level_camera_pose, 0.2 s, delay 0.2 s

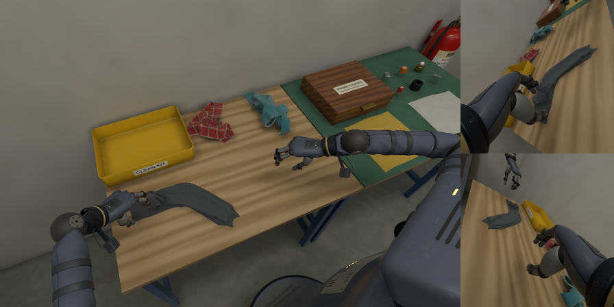R 180 732 485, -37 93 7, -91 -38 18, 50, tips 15 15 125, 24 79 126, 6 80 125, -10 40 66, -21 39 60. L -292 751 322, 9 98 15, -51 18 -84, 47, tips 15 -17 124, 24 -78 125, 6 -79 126, -10 -40 66, -21 -39 59. Base. Camera 875, -1 81 59, 100 1 0
R545683371463593507409462518050t500500500i500500500m500500500r500500500l500500500 L427688330509598515449518416047t500500500i500500500m500500500r500500500l500500500 B500500500

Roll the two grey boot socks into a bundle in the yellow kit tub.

R545683371463593507409463517050r500501500l500499500 L428697346512598512431517430048t500501500m500500499r500500501
